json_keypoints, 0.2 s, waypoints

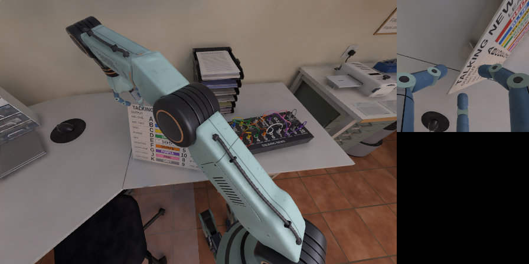R 579 281 1026, 17 -11 -98, -83 52 -20, 52, tips 0 -34 147, 29 17 147, -30 17 147. Base. Camera 54 185 1393, 58 -21 -79, -34 -94 0
{"arm": {"points": [559.3, 294.9, 1143.8, 609.3, 262.5, 1033.6, 549.6, 299.8, 1019.0], "thumb": [0.0, -34.1, 146.8], "index": [28.7, 17.3, 147.1], "middle": [-29.8, 16.9, 146.7]}, "base": [0.0, 0.0, 0.000]}

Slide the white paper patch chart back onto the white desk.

{"arm": {"points": [561.7, 298.0, 1142.0, 612.0, 266.0, 1031.9, 552.5, 303.1, 1017.2], "thumb": [0.0, -34.0, 146.8], "index": [28.9, 17.3, 147.1], "middle": [-29.8, 16.7, 147.0]}}
